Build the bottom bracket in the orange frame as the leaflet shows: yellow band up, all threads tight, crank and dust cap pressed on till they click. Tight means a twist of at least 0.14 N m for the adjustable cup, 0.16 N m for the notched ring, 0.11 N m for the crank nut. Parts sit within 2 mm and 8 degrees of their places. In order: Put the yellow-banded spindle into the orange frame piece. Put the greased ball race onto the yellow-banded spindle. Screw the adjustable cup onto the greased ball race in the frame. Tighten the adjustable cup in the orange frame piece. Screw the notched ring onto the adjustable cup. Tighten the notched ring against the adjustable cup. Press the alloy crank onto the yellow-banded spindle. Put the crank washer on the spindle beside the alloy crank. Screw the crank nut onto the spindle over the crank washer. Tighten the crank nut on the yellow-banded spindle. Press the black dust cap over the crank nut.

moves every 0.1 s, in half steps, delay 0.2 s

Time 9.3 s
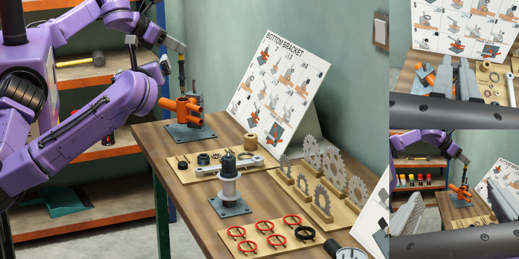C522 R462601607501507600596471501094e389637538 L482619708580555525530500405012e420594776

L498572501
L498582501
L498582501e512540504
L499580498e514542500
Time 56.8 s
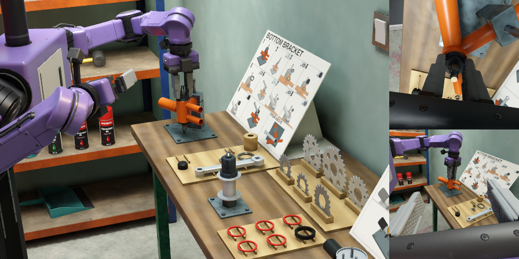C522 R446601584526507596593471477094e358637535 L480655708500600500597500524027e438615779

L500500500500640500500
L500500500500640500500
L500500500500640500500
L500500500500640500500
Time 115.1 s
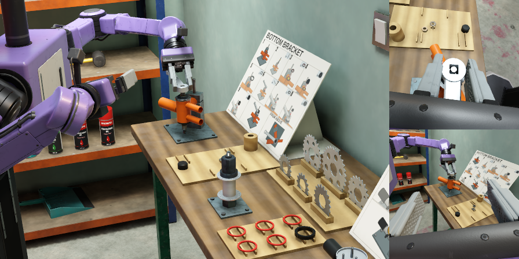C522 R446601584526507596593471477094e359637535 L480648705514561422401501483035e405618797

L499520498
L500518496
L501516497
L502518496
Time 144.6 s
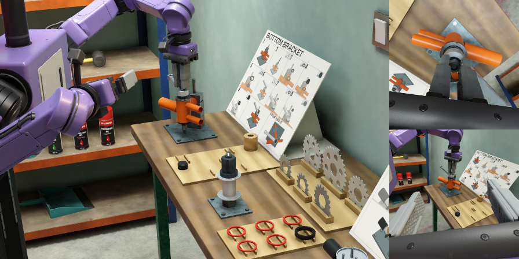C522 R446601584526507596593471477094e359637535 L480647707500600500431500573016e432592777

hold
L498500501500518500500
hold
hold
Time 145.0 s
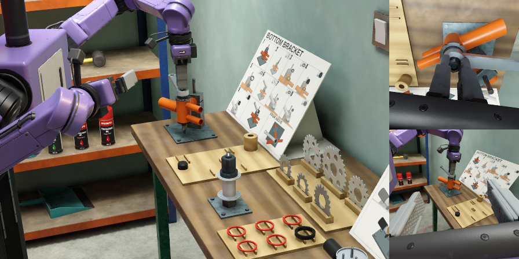C522 R446601584526507596593471477094e358637535 L480647708500600500489500599016e432591777

hold
L498500501500500500510
hold
hold
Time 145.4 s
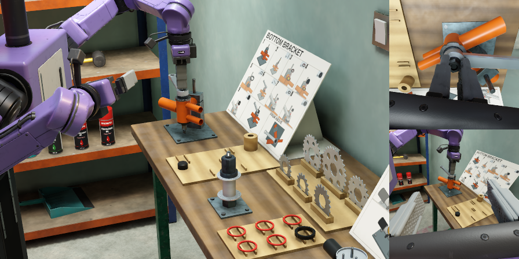C522 R446601584526507596593471477094e358637535 L479647708500600500490500600017e432592777

hold
L502500499500474500500
L502500499500428500500
L500500500500386500500
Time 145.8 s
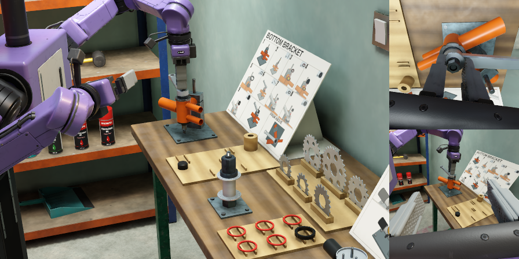C522 R446601584526507596593471477094e358637535 L479647708500600500490500599026e432592777

L501500502500362500500
L501500502500354500500
L500500500500352500500
L500500500500352500500
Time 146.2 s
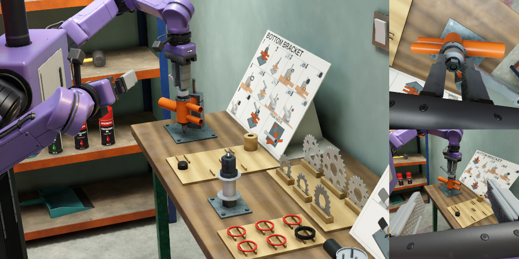C522 R446601584526507596593471477094e358637535 L480647708500600500425500566026e432592777

L500500500500352500500
L500500500500352500500
L498500501500352500500e504512502
L498500501500352500500
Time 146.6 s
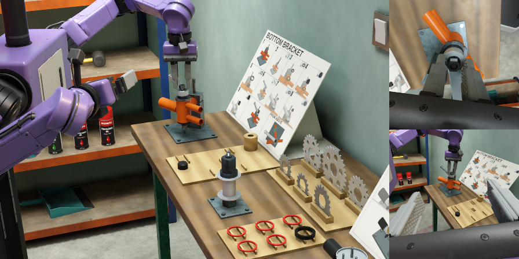C522 R446601584526507596593471477094e358637535 L480647708500600500400500495026e433593777

L500500500502352499500
L500500500502352499500
L500500500502352499500
L500500500499352498500e503518505
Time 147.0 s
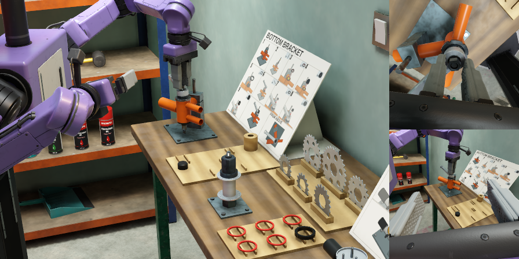C522 R446601584526507596593471477094e358637535 L479647708500600500439500420026e433595778

L500500500499352498500
L500500500500352500500
L500500500500352500500
L500500500500352500500
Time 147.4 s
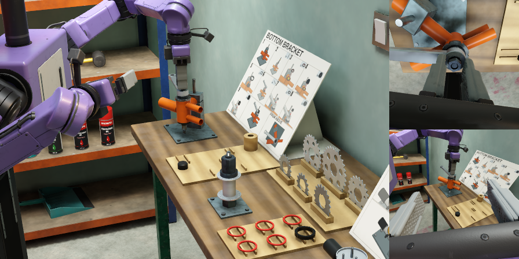C522 R446601584526507596593471477094e358637535 L479647708500600500533500405026e434597778

L500500500500352500500
L498500501500352500500
L498500501500352500500
L500500500500352500500
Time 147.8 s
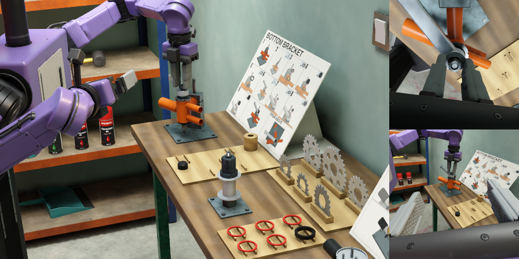C522 R446601584526507596593471477094e358637535 L480647708500600500589500454026e434599778

L500500500500352500500
L500500500500378500500
L500500500500424500500
L500500500500468500474
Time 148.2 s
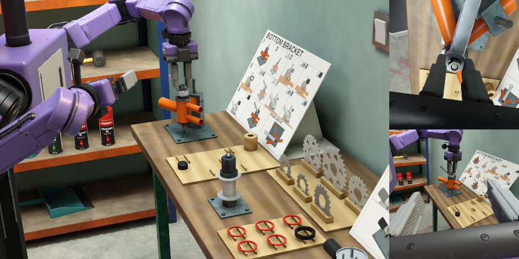C522 R446601584526507596593471477094e358637535 L479647708500600500592500538026e435600778

L500500500
hold
L500500500500500500500
L500500500500526500500
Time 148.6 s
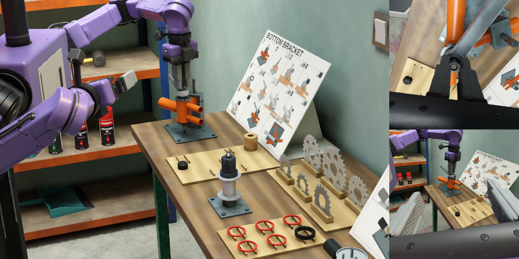C522 R446601584526507596593471477094e358637535 L479647708500600500581500558016e435601778

L500500500500572500500e500500500
L500500500500616500500
L500500500500640500500
L499500498501648502500
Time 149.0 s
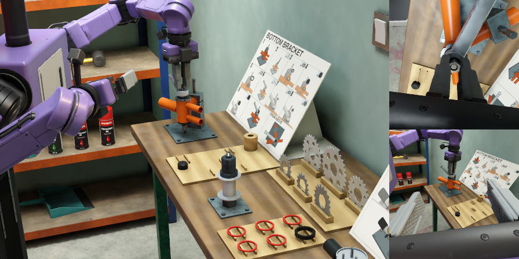C522 R446601584526507596593471477094e358637535 L480647708500600500593500538016e435601778

L497500499501650502500
L497500499501650502500
L497500499499650503500
L497500499499648503500
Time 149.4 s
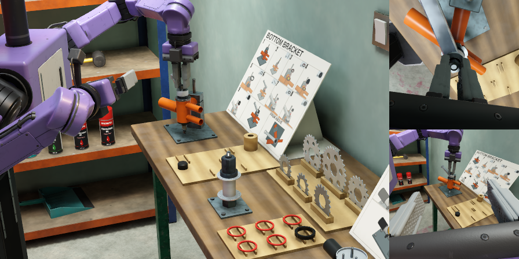C522 R447601584526507596593471477094e358637535 L480647708501600500589500454016e434599778

L497500502501648502500
L497500502500650500500
L497500502501650502500e497496502
L497500502501650502500
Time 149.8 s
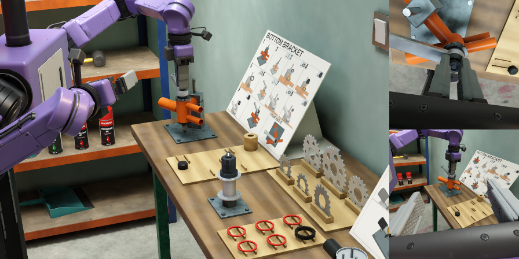C522 R447601584526507596593471477094e358637535 L480648708501600500510500401016e434596778

L497500502501650502500
L497500502501650502500
L497500502501650502500
L497500502501650502500
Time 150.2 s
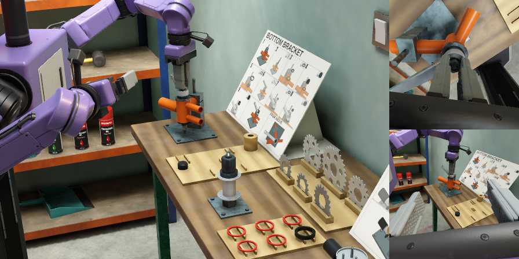C522 R447601584526507596593471477094e358637535 L480648707501600500438500422016e433596778

L498500504501650502500
L498500504501648502500
L498500504501648502500
L498500504501650502500
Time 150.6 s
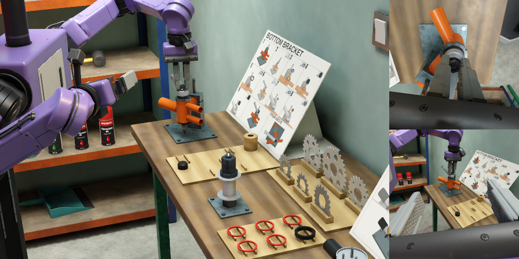C522 R446601584526507596593471477094e358637535 L480648707501600500400501499016e433594777

L498500504501650502500e499496498
L499500503501650502500
L499500503501650502500
L499500503501624502500
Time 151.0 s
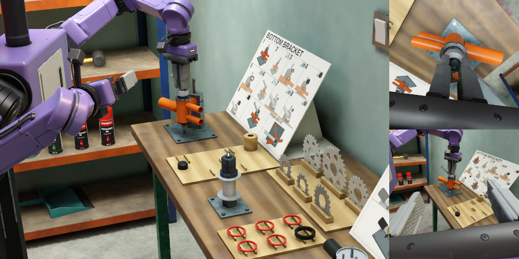C522 R446601584526507596593471477094e358637535 L479648707501600500435501576016e432592777

L499500503503576501500
hold
hold
L499500503500502500500
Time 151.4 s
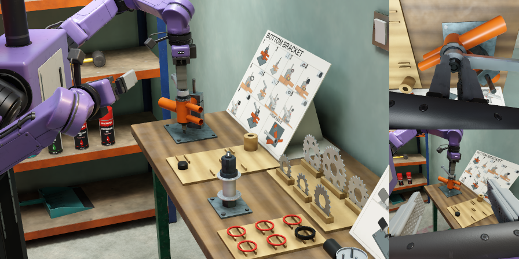C522 R446601584526507596593471477094e359637535 L479648708500600500495500600016e432591777

hold
hold
L501500502500500500510
hold
hold
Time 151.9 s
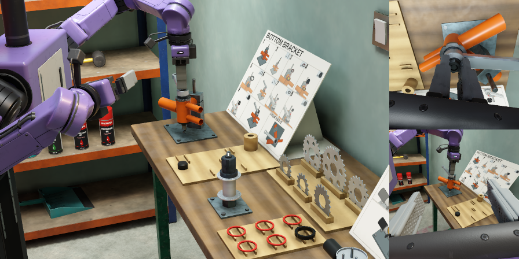C522 R446601584526507596593471477094e358637535 L479648708500600500496500600016e432591777

hold
L499500498500492500500
L499500498500452500500
L498500501500406500500
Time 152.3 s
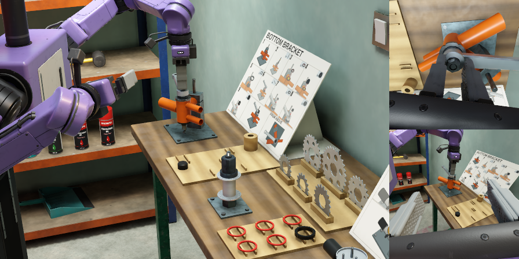C522 R446601584526507596593471477094e359637535 L480648708500600500495500600026e432591777

L498500501500370500500
L500500500500356500500
L500500500500352500500
L500500500500352500500e506512501
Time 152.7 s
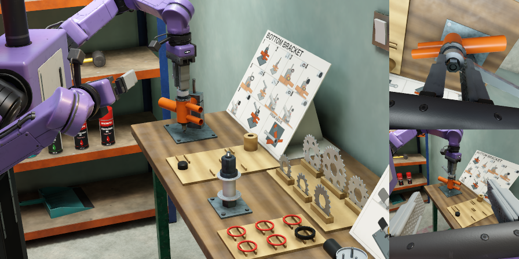C522 R446601584526507596593471477094e358637535 L479648708500600500445500584026e432592777

L500500500500352500500
L500500500500352500500
L500498500500352500500
L500500500500352500500
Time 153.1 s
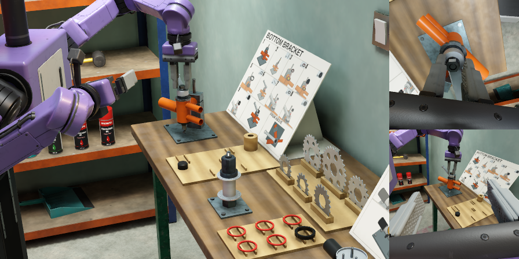C522 R446601584526507596593471477094e358637535 L479648708500600500401500512026e433593777

L500500500500352500500
L500500500502352499500
L500500500502352499500e504512502
L500500500500352500500
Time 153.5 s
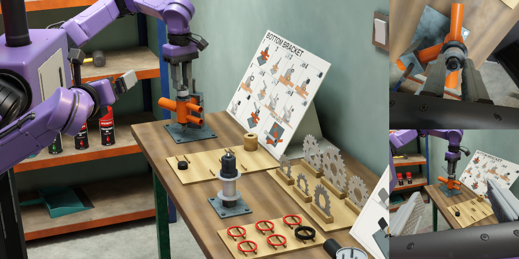C522 R446601584526507596593471477094e358637535 L479648708500600500435500424026e433595778

L500500500500352500500
L500500500500352500500
L500500500502352499500
L498500501502352499500
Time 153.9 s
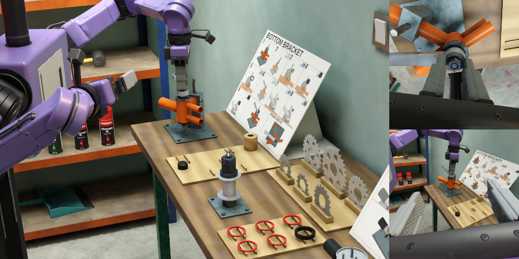C522 R446601584526507596593471477094e358637535 L480648708500600500516500401026e434597778

L498500501500352500500
L500500500500352500500e505518504
L500500500500352500500
L500500500500352500500
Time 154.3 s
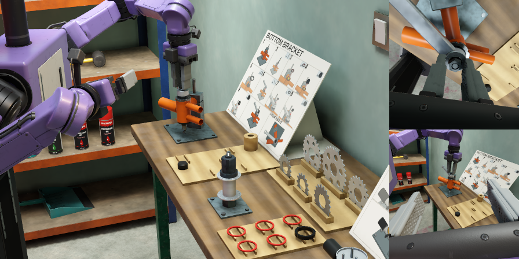C522 R446601584526507596593471477094e358637535 L479648708500600500580500440026e434598778

L500500500500352500500
L500500500500360500500
L500500500500400500500
L500500500500448500474
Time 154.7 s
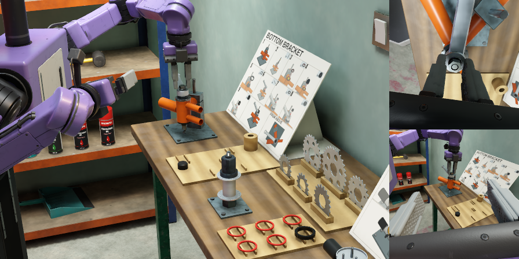C522 R446601584526507596593471477094e358637535 L479648708500600500597500523026e435600778

L500500500500482500500
hold
hold
L500500500500508500500
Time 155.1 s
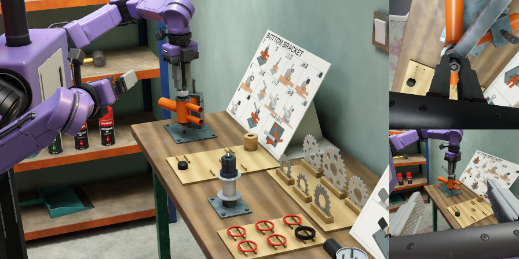C522 R446601584526507596593471477094e358637535 L479648708500600500584500553016e435601778

L500500500500550500500
L500500500500596500500
L500500500500630500500
L500500500500642500500
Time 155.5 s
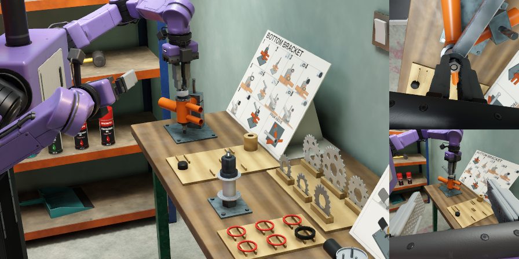C522 R446601584526507596593471477094e358637535 L480648708500600500595500532016e435601778

L498500501500646500500
L498500501500648500500
L497500499500648500500
L497500499501648502500e499494498
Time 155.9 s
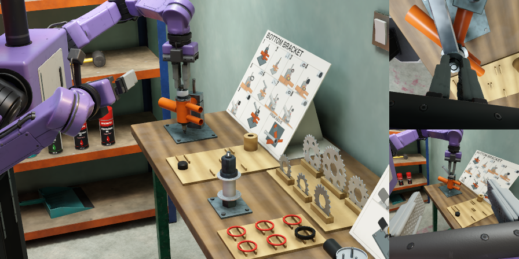C522 R447601584526507596593471477094e358637535 L480648708500600500587500450016e434598778

L497500499501648502500
L498500501501648502500
L497500502501648502500
L497500502501648502500
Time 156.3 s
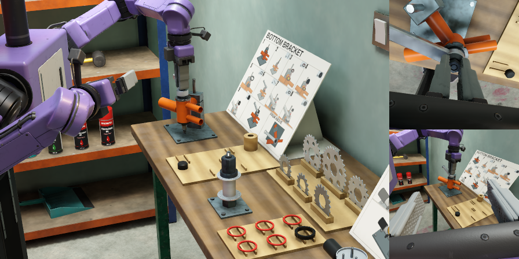C522 R447601584526507596593471477094e358637535 L480648708501600500517500402016e434597778

L497500502501648502500
L497500502499648503500
L497500502499648503500
L497500502501648502500
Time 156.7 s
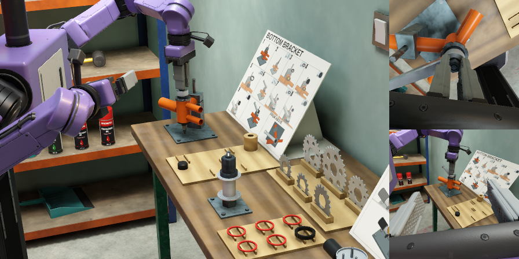C522 R447601584526507596593471477094e358637535 L480648707501600500444501417016e433595778

L497500502501648502500
L497500502501648502500e499496498
L498500504501648502500
L498500504501648502500
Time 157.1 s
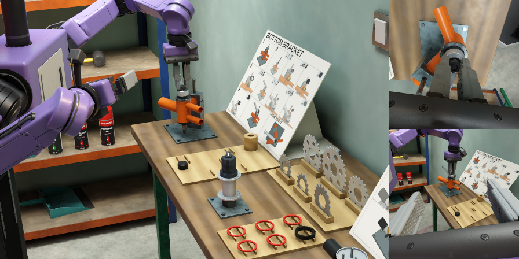C522 R447601584526507596593471477094e358637535 L480648707501600500400501500016e433593777

L498500504501648502500
L499500503501648502500
L499500503501648502500
L499500503501640502500
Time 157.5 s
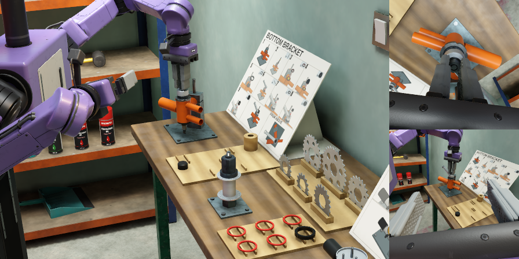C522 R446601584526507596593471477094e359637535 L480648707501600500436501577016e432592777

L499500503501600502500
hold
L498500501503518501500
hold
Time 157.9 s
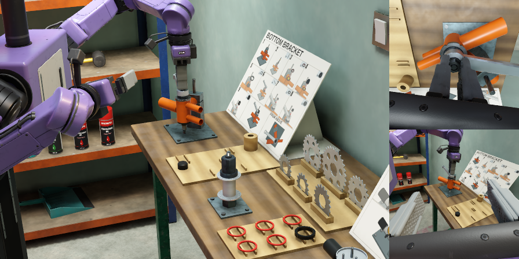C522 R446601584526507596593471477094e359637535 L480648708500600499494501600016e431591777

hold
hold
L499500503501500502510
hold
hold
